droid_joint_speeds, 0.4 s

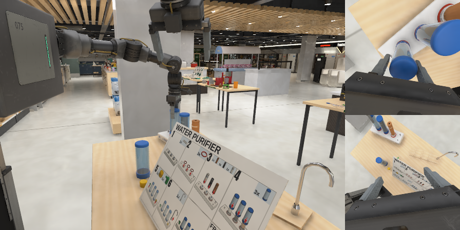R joints 104 34 -69 107 -84 13 -75, 532 -119 488, 21 46 -86, 91 -42 0, 110. L joints 89 42 -114 53 -70 14 -101, 595 507 165, -1 0 -100, -42 -91 0, 66. Torso joints 853. Base. Camera 437 -665 480, 12 96 -26, 99 -13 0

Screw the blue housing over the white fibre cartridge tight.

[0.00, 0.00, 0.00, 0.00, 0.00, 0.00, 0.00, 0.00, -0.09, 0.01, 0.25, -0.07, -0.14, -0.16, 2.11, 0.40, 0.000, 0.000, 0.000, 0.000]
